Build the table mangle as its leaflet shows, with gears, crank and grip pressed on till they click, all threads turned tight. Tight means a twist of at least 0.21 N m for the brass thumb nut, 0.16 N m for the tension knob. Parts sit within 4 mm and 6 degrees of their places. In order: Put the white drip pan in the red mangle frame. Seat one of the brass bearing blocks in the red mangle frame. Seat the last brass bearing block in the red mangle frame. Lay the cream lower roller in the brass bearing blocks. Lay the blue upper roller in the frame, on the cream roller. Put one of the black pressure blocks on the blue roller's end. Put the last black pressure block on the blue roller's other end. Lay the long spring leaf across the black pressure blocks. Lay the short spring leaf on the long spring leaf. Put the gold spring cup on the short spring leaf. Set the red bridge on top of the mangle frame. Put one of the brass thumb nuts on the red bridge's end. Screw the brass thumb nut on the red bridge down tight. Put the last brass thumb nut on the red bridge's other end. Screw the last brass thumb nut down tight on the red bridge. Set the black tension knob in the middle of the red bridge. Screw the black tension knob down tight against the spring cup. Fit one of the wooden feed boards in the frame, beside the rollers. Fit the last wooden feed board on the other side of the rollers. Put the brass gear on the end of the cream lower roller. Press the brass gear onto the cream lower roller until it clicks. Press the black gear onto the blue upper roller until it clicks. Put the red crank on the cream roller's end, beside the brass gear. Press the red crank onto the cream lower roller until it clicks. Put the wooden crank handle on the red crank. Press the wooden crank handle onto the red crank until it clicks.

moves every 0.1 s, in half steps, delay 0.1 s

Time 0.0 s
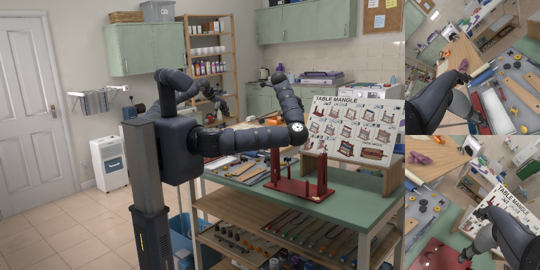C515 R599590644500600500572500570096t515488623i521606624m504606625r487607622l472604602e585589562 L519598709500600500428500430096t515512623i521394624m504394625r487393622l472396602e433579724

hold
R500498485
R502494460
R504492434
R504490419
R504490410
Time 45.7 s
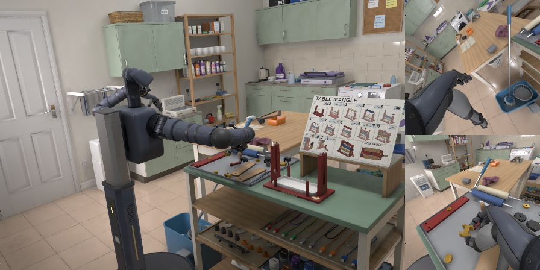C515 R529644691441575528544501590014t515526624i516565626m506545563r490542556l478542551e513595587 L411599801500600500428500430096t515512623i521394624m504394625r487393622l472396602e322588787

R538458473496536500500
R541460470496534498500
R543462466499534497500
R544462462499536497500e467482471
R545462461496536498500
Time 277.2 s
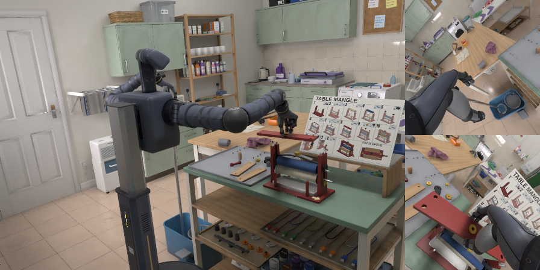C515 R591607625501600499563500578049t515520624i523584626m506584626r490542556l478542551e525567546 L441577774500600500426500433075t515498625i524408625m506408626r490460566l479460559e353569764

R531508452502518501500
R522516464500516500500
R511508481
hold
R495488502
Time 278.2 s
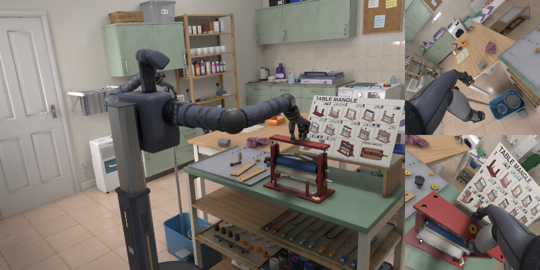C515 R600611613500600500573500568049t515520624i523584626m506584626r490542556l478542551e522567545 L441577774499600500426500433075t515498625i524408625m506408626r490460566l479460559e353569764

R494486504
hold
hold
hold
hold
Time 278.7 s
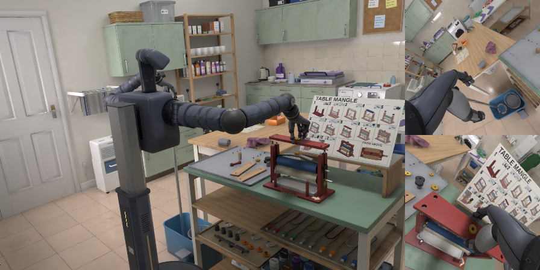C515 R600611614500600500573500568049t515520624i523584626m506584626r490542556l478542551e522567545 L441577774499600500426500433075t515498625i524408625m506408626r490460566l479460559e353569764

R495488502
R494488504499500497500
R494490504
R492492503498500499500
R495494502498500499500
R496498500
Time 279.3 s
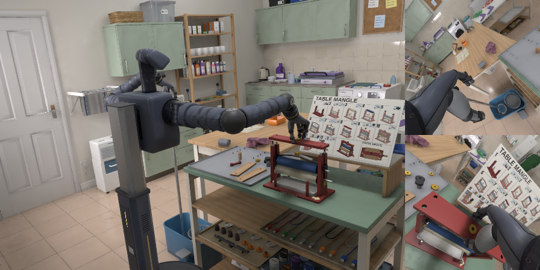C515 R599611614500600499573501568049t515520624i523584626m506584626r490542556l478542551e522567545 L441577774499600500426500433075t515498625i524408625m506408626r490460566l479460559e353569764

R496500500
R496500500
R497498501
R496496500
Rt504547479m500474492r500501500
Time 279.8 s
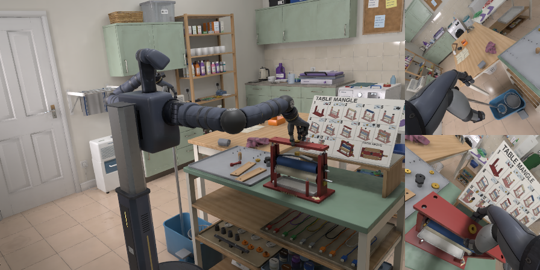C515 R599614614501600498573501568049t515520624i523584626m506584626r490542556l478542551e522567545 L441577774499600500426500433075t515498625i524408625m506408626r490460566l479460559e353569764

hold
hold
R497500503499500497500
R497510503
R495514502499500497500
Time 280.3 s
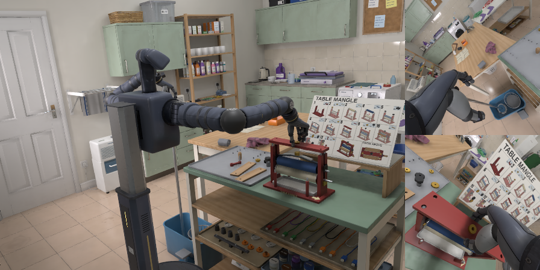C515 R599616614501600498573501568049t515520624i524584626m507584626r490543556l478542550e522567545 L441577774499600500426500433075t515498625i524408625m506408626r490460566l479460559e353569764

R497508501
R497500501
R496492500
hold
hold
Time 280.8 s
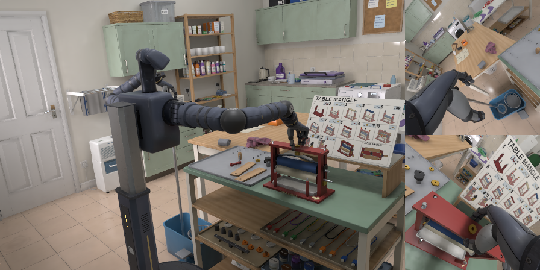C515 R599619614502600497574500568049t515520624i524584626m507584626r490543556l478542550e522567545 L441577774499600500426500433075t515498625i524408625m506408626r490460566l479460559e353569764

R497498501t502537487i498479497m500480495
Rt500513498i499493500m500493499
Rt500499500i500501500m500501500
Rt500498500i500502500m500502500
Rt500498500i500503500m500503500
R496498498t500497499i500504500m500504500
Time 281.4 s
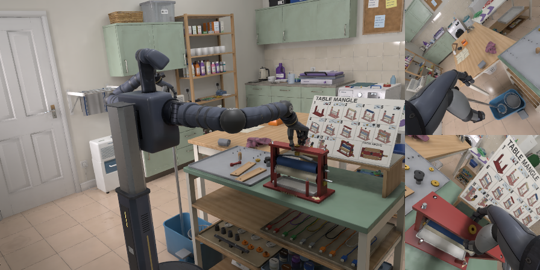C515 R599619615502600498574500568054t515517625i524586626m507586626r490543556l478542550e522567545 L441577774500600500426500433075t515498625i524408625m506408626r490460566l479460559e353569764

Rt501485499i500509500m500508500r500498504l500498504
Rt500488500i500506500m499505500r500499503l500499503
Rt500493500i500501499m499501499r500498507l501498506
Ri500496499m500496499l501499503
Rt500501500i500495500m500495500r500500504l500500502
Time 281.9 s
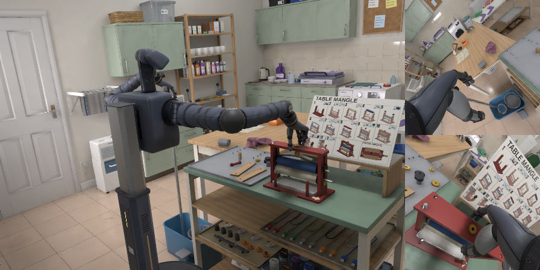C515 R599618615502600498574500568073t515505624i524593626m506593626r490541560l478540554e522567545 L441577774500600500426500433075t515498625i524408625m506408626r490460566l479460559e353569764

Rt500501500i500496500r500500502l500500502
Rr500500502
hold
Rr500500501l500500502
hold
hold
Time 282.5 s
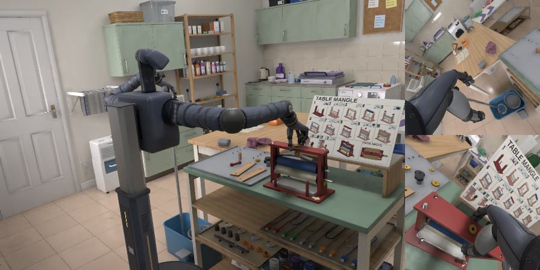C515 R599619615502600498574500568067t515506624i523588625m506588626r490541565l478539559e522567545 L441577774500600500426500433075t515498625i524408625m506408626r490460566l479460559e353569764

hold
R500500500
R503502499
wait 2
R500500500
hold
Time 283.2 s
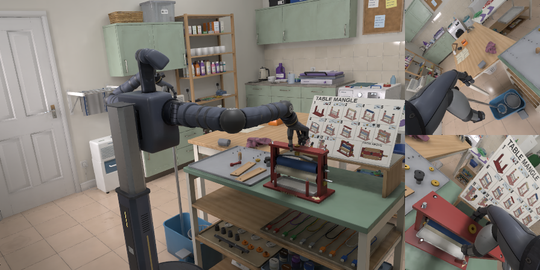C515 R599619614502600498574500568067t515506624i523587625m506588626r490541566l478539560e522567545 L441577774500600500426500433075t515498625i524408625m506408626r490460566l479460559e353569764

hold
R500484500
R500470500
R500464500499500502500
R500468500
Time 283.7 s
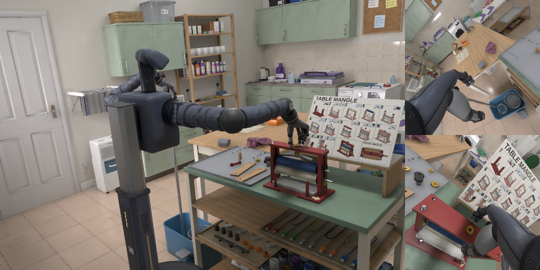C515 R599615614502600498574500568067t515506624i523587625m506588626r490541566l478539560e522567545 L441577774500600500426500433075t515498625i524408625m506408626r490460566l479460559e353569764

R500480500
hold
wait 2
Ri500501500m500499500
Rt500496501i498506501m499488496
Rt500489501i495512501m499466479
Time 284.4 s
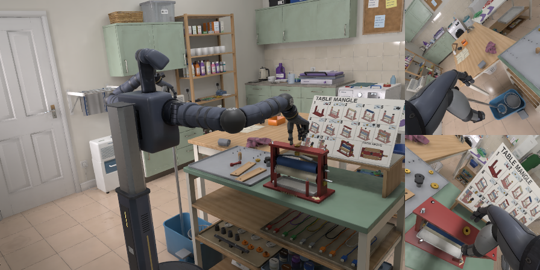C515 R599611614501600497573501568067t515506624i523588625m506588626r490541566l478539560e523567545 L441577774500600500426500433075t515498625i524408625m506408626r490460566l479460559e353569764

Rt500485499i493515499m499461462
Rt500487498i494511498m500472459
Ri498505498m501489474
Ri498502499m501497490
Rm501499494
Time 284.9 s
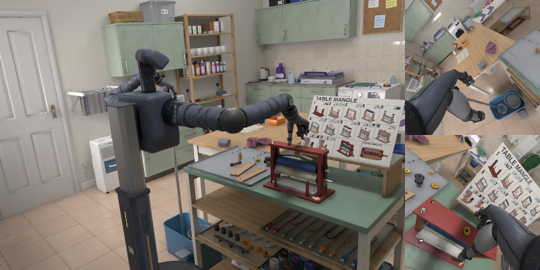C515 R599611614501600497573501568070t515489623i516604625m506544581r490541566l478539560e523567545 L441577774500600500426500433075t515498625i524408625m506408626r490460566l479460559e353569764

Ri499503499m500500495
R501496518t500507501i499491501
R506492546500502500500t500511501i500488501
R511490576500504500500t500514501i500488501
R512492594499506502500t500512500i500489500
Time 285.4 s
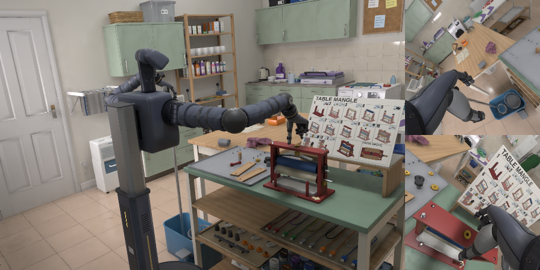C515 R600611619501600497574501567060t515495624i515595626m506544574r490541566l478539560e526567547 L441577774500600500426500433075t515498625i524408625m506408626r490460566l479460559e353569764

R512496603499508502500t500512500i500489500
R511504605499508502500t500513500i500490500
R508514603500506500500t500512500i500489500
R504524602500504500500t500510500i500495500
R503534599500504500500t500502500i500495500e546510574
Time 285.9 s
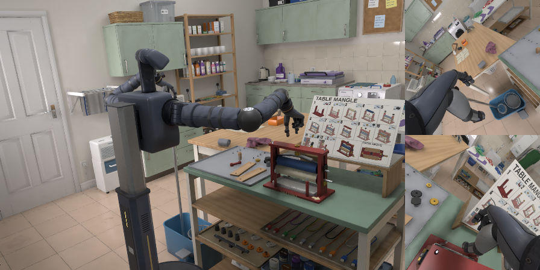C515 R602611646499600497578502563032t515514624i515579626m506544574r490541566l478539560e541572564 L441577774500600500426500433075t515498625i524408625m506408626r490460566l479460559e353569764

R501540598500506500500t500502500i500497500
R502542597t500499500
R499550593500504500500t501509499i501489498m500500499r500500499l501500499
R500552591500504500500t500502500i500499500m500500501r500500501l501500500
R499554589500504500500m500500501
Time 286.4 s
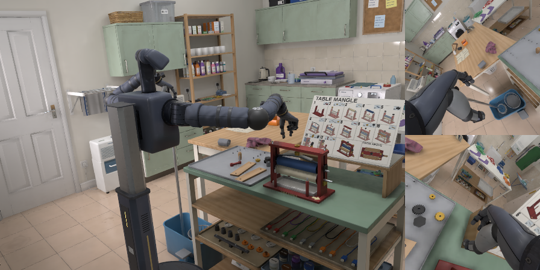C515 R603622672498600497580503559023t515519624i515572625m506544574r490541565l478539559e552576585 L441577774500600500426500433075t515498625i524408625m506408626r490460566l479460559e353569764

R499554589501506498500m500500501
R497556588
R497556588503504499500
R497556588503506499500
R497558588502508496500
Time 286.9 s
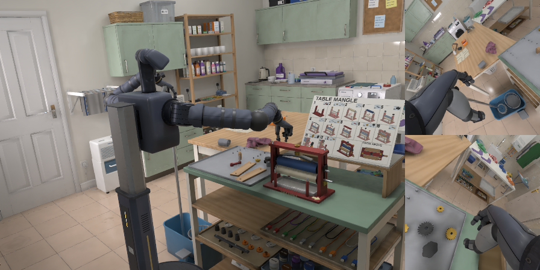C515 R602637696498600497583503556023t515520624i515573626m506543575r490541566l479539560e555584608 L441577774500600500426500433075t515498625i524408625m506408626r490460566l479460559e353569764

R497556588502508496500e487522592
R497554579503508497500
R499546569503508497500
R499546554503508497500
R500542541503506497500
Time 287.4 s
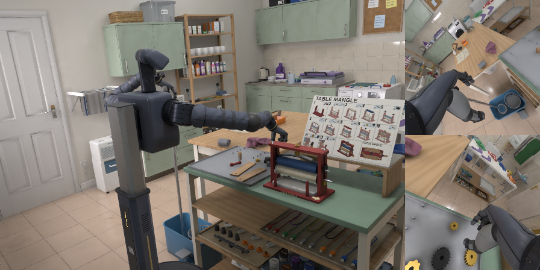C515 R601652719499600499587501550023t515520624i515573626m506543575r490541566l479539560e551591632 L441577774500600500426500433075t515498625i524408625m506408626r490460566l479460559e353569764

R499534523501504498500
R500514511
hold
hold
hold
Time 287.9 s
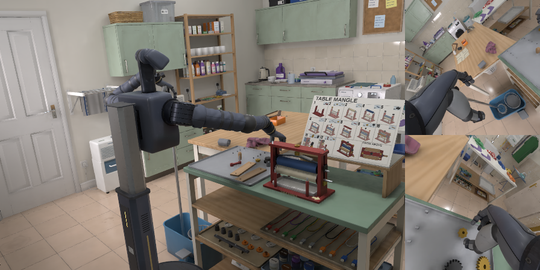C515 R601659725500600500588500547023t515520624i515573626m506543575r490541566l479539560e547594641 L441577774500600500426500433075t515498625i524408625m506408626r490460566l479460559e353569764

R501518503500502500500
R502536505
R500540504
R500534500502500501500
R501528498
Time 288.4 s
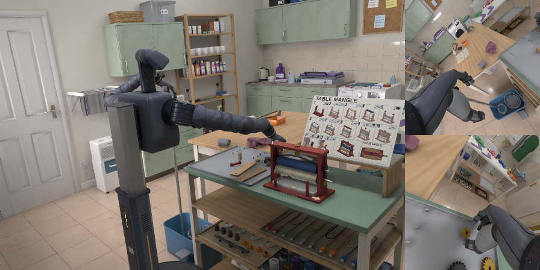C515 R601664726500600500589500546023t515520624i515573626m506543575r490541566l479539560e545597644 L441577774500600500426500433075t515498625i524408625m506408626r490460566l479460559e353569764

R500520500
R500510500
hold
hold
R500500500t500505500i500495500
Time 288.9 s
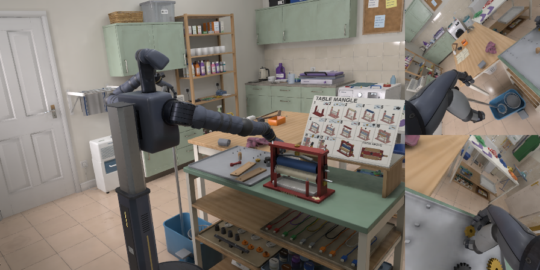C515 R601669726500600501589500546023t515520624i515573626m506543575r490541566l479539560e543599645 L441577774500600500426500433075t515498625i524408625m506408626r490460566l479460559e353569764

Rt500506500i500494500
Rt500506500i500494500
Rt500505500i500493500
Rt500505500i500494500
Rt500501500i500498500
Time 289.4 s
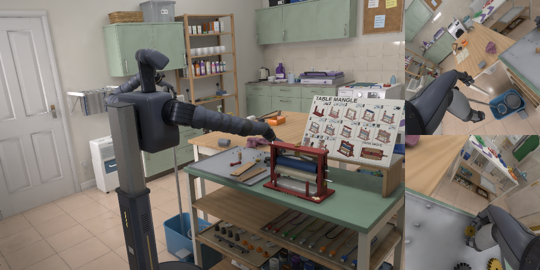C515 R601669726500600501589500546013t515527625i515566626m506543574r490541566l479539560e543599645 L441577774500600500426500433075t515498625i524408625m506408626r490460566l479460559e353569764

Rt501505499i501494498m500500499r500500499
Rt501510497i501489496m500500497r500500497l500500497
Rt501514496i502486495
Ri502487496m500500497r500500497
Rt501514496m500500497r500500497l501500498
Rm500500497l501501498
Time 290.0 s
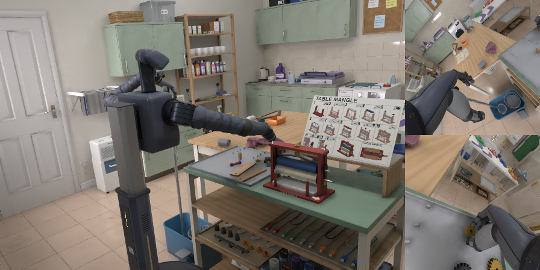C515 R601669726500600501589500546011t515527624i516564625m506544572r490540563l479540557e543599645 L441577774500600500426500433075t515498625i524408625m506408626r490460566l479460559e353569764

Rm500500497r500500497l500501498
R500498500m500500497r500500497l500500498
R500490500
R500478500m500500497r500501497l500500498
R500468500
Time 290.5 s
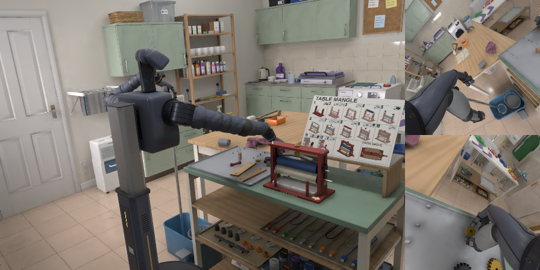C515 R601668726500600501589500546011t515528624i516564625m506544567r491540559l479540554e543599645 L441577774500600500426500433075t515498625i524408625m506408626r490460566l479460559e353569764

R498462499m500500497l500501498
R498458499m500501498r499501499e514476488
R500460500e512476492
R500476500
Rr500501499l500501499
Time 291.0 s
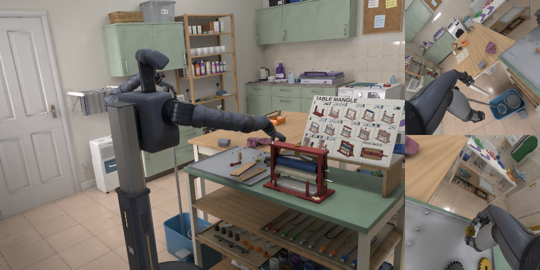C515 R601658726500600501589500546012t515528624i516564625m506545563r490542557l478541551e547594642 L441577774500600500426500433075t515498625i524408625m506408626r490460566l479460559e353569764

hold
hold
R500496500 L500496500
R500486500e500486500 L500486500e500486500
R500470500e500470500 L500472500e498470499
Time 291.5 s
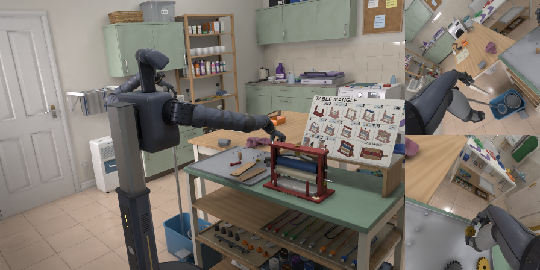C515 R601657726500600501589500546012t515528624i516564625m506545563r490543556l478542551e547593641 L441577774500600500426500433075t515498625i524408625m506408626r490460566l479460559e353569764

R500458500e500458500 L499458497e500460500
R499448497e501454498 L499448497e507460505
R499446497e502452496 L498446499e507458505
R500450500e501454498 L500452500e504456502
R499458502e499458502 L500458500e500456500
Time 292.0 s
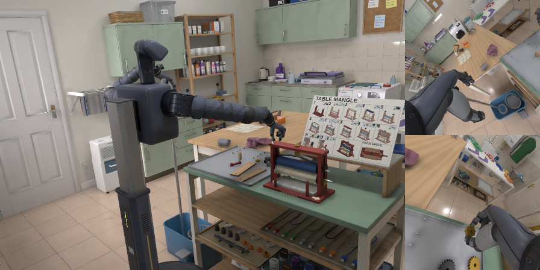C515 R601644726500600501589500546012t515528624i516564625m506545563r490543556l478542551e547583641 L441564774500600500426500433075t515498625i524408625m506408626r490460566l479460559e354559765

R499460502e499458502 L500460500e498458499
R498460499e500458500 L500458500e500458500
R498458499e500458500 L500458500e498456499
R501458498e500458500 L500458500e498456499
R500458500e500458500 L498458499e498458499
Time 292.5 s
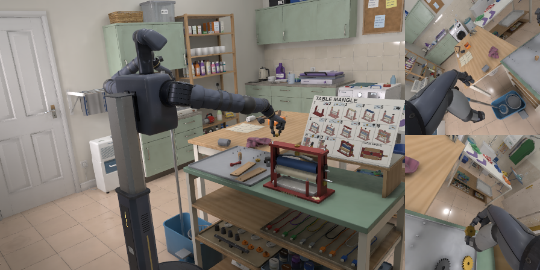C515 R601633726500600501589500546012t515528624i516564625m506545563r490543556l478542551e547571641 L441553774500600500426500433075t515498625i524408625m506408626r490460566l479460559e354547765

R500462500e499462502 L499464497e496460498
R500476500e497468503 L500476500e492462494
R498490499 L500490500
hold
hold
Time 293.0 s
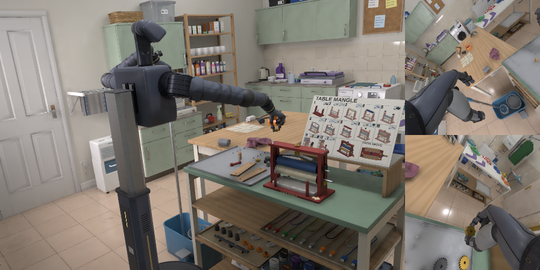C515 R601627726500600501589500547012t515528624i516564625m506545563r490543556l478542551e547562641 L441546774500600500426500433075t515498625i524408625m506408626r490460566l479460559e353538764

hold
hold
R504492469500498500500
R508486436
R511482409500496500500
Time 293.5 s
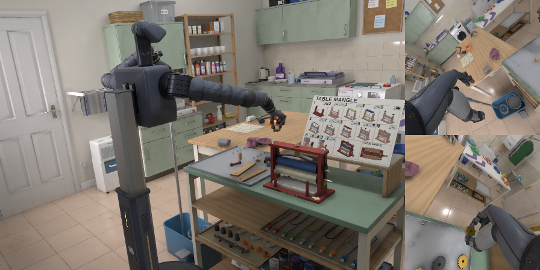C515 R602626722500600500588500547012t515528624i516564625m506545563r490543556l478542551e548562639 L441547775500600500426500433075t515498625i524408625m506408626r490460566l479460559e353538764

R511478398499492502500
R513478394499490502500
R512480396499488502500e510478395
R511480398499488502500
R511478398499488502500
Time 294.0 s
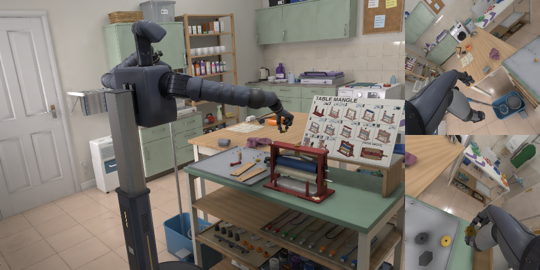C515 R605621695500600500584500554012t515528624i516564625m506545563r490543556l478542551e554559610 L441546774500600500426500433075t515498625i524408625m506408626r490460566l479460559e353538764

R512480396498488504500
R515480395498488504500
R516480396499488502500
R516482396499490502500
R516484396499490502500
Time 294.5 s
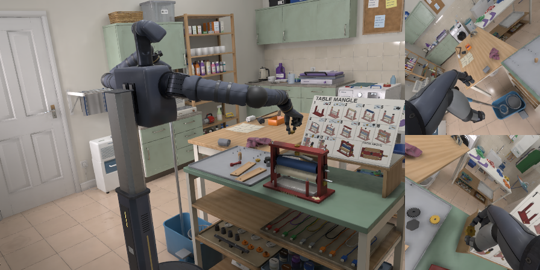C515 R609615667499600499578502563012t515528624i516564625m506545563r490543556l478542551e551553586 L441546774500600500426500433075t515498625i524408625m506408626r490460566l479460559e353538764

R516484398502488501500
R517482399502490501500
R518484397500490500500
R521484396500490500500
R523484397500492500500
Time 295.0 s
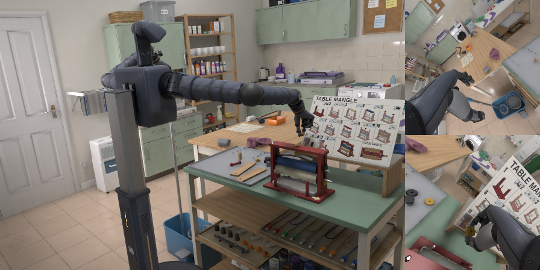C515 R614611639499600499571502570012t515528624i516564625m506545563r490543556l478542551e543548568 L441546774500600500426500433075t515498625i524408625m506408626r490460566l479460559e353538764

R522484398500494500500
R522486398500494500500
R524486399501494498500
R522488403501494498500
R519494415
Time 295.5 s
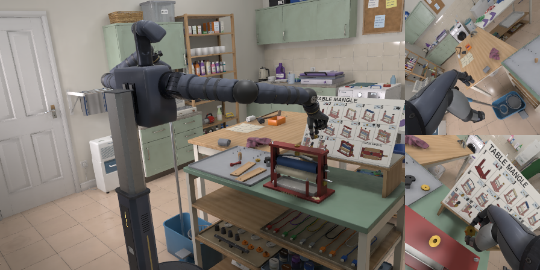C515 R621607611500600500567500574012t515528624i516564625m506545563r490543556l478542551e537543559 L441546774500600500426500433075t515498625i524408625m506408626r490460566l479460559e353538764

R518498427500496500500
R516510444498496499500
R512518457
R506514476500498500500
Rt502514497m500500499
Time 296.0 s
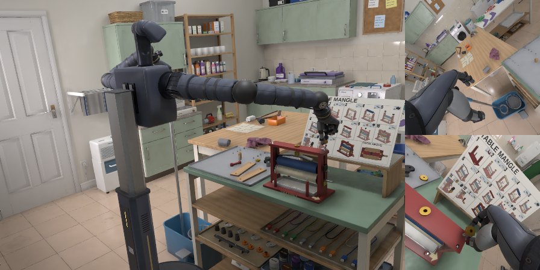C515 R625609595500600500565500576012t515528624i516564625m506545563r490543556l478542551e536543558 L441546774500600500426500433075t515498625i524408625m506408626r490460566l479460559e353538764

hold
hold
hold
R500500500
R500504500498500499500
R499508502497500501500
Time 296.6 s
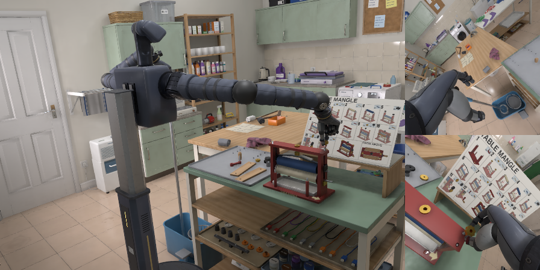C515 R625609595500600500564500576012t516528625i516564625m506545562r490543556l478542551e537544558 L441546774500600500426500433075t515498625i524408625m506408626r490460566l479460559e353538764

R499510502
R499510502
R499510502
R500510500
R498510499
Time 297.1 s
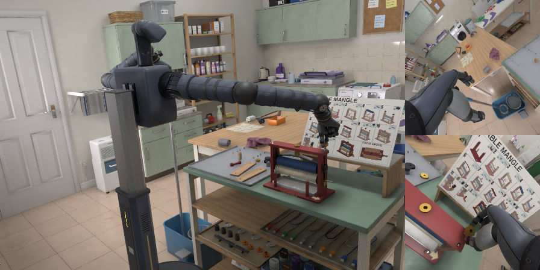C515 R625612595500600499565501576012t516528625i516564625m506545562r490543556l478542551e537545559 L441546774500600500426500433075t515498625i524408625m506408626r490460566l479460559e353538764

R498510499
R500510500
R500510500
hold
hold
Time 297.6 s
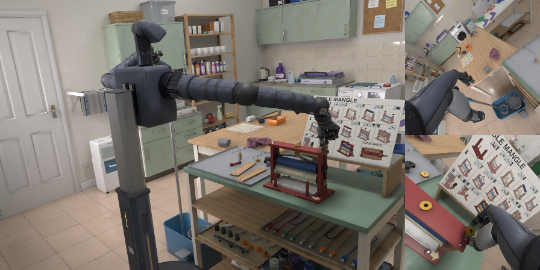C515 R625615595500600499564501576012t515528625i516564625m506545562r490543556l478542551e538545559 L441546774500600500426500433075t515498625i524408625m506408626r490460566l479460559e353538764

R500502500498526499500t502516495i502485496
R500502500498550499500t502519494i502482494
R498502499501560498500t502520494
R498502499501560498500
R500502500500560500500i503481494
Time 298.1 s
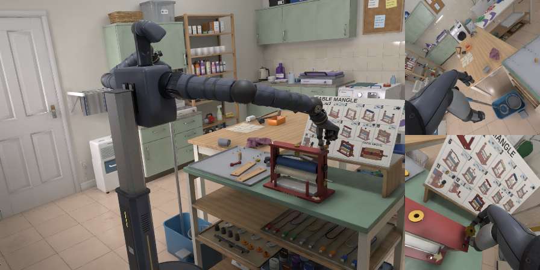C515 R625615595500600498584501554011t515528624i515564625m506545562r490543556l478542551e535543556 L440546774500600500426500433075t515498625i524408625m506408626r490460566l479460559e353538764

R500502500500560500500
R500502500500564500500
R500502500500572500500
R502500501499580497500
R502502501499588497500e531518535
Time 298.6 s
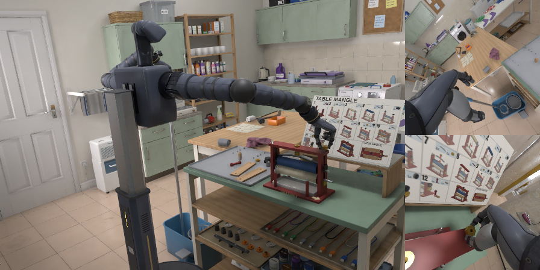C515 R625615595499600499600501499011t515529624i515565626m506545562r490543556l478542551e535542556 L441546774500600500426500433075t515498625i524408625m506408626r490460566l479460559e353538764

R502502501498596499500
R502500501498600499500
R500500500500602500500e548528575
R500502500500602500500
R502500501498600499500t502515496i502485496
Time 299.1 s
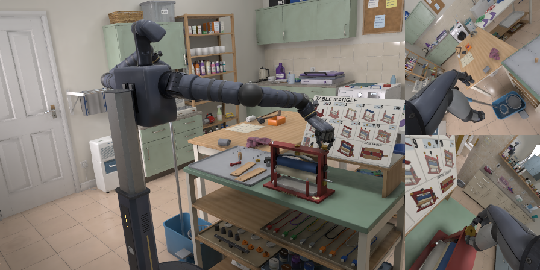C515 R625615595500600499563499422011t515529624i515564626m506545562r490543556l478542551e544549569 L441546774500600500426500433075t515498625i524408625m506408626r490460566l479460559e353538764

R499500502497592501500t501506499i501494499
R499502502499584502500t501500500i500501500
R499502502502568501500t501498500i500502500e526504592
R496500500503538499500t502497500i500503500
R496498498503502499500t501496500i500503500
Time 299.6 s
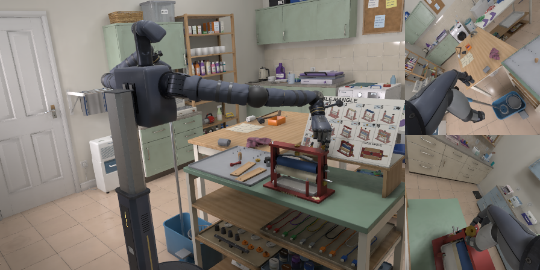C515 R625615595500600499488499401014t514527624i515567626m506545562r490543556l478542551e553554594 L441546774500600500426500433075t515498625i524408625m506408626r490460566l479460559e353538764

R497500497500458500500t500495500i500505499m500499505r500498503l500499501
R499498497500428500500t500497500m500498507r500498506l501498505
R497500497500412500500i500502500m500498508r500499505l500498504
R498500499500406500500m500500506r500500503l501498506
R500500500499402502500m500501505r500500502
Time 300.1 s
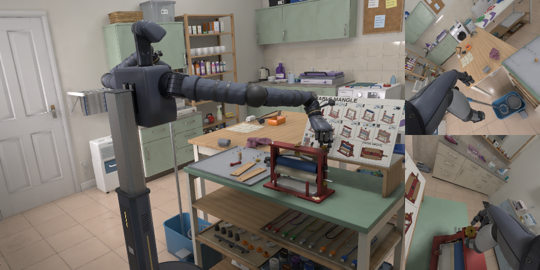C515 R625615595501600500529499404020t514522624i515573625m506543569r490541561l478540554e549551579 L441546774500600500426500433075t515498625i524408625m506408626r490460566l479460559e353538764

R499500502501400503500m500500502r500500502l501500504
R500500500502400501500m500501502r500500502l500500502
R500498500503402499500r500500502
R500498500502408501500r500500502
R501500498502416501500
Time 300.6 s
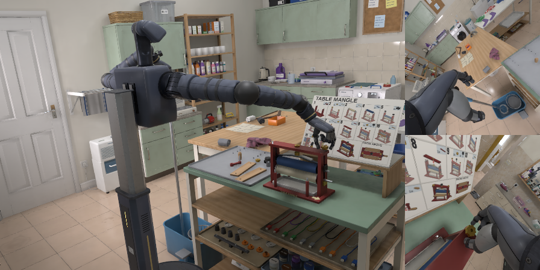C515 R625615595500600499594500465021t515522624i515572626m506543574r490541564l479539559e537544559 L441546774500600500426500433075t515498625i524408625m506408626r490460566l479460559e353538764

R503500499503424499500r500500502
R503500499501434498500
R503498499500440500500
R502498496502442501500
R501500498502442501500
